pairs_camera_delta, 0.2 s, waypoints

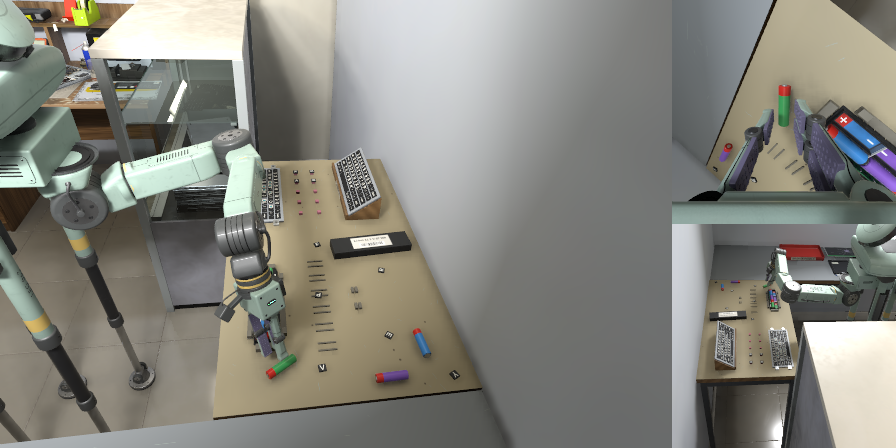R -117 239 813, 20 90 38, -65 -17 74, 26. Base. Camera 1554, 6 -78 -62

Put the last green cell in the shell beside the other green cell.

position x=+4 y=+17 z=+7 rotation rx=-0.1 ry=-0.1 rz=-0.2
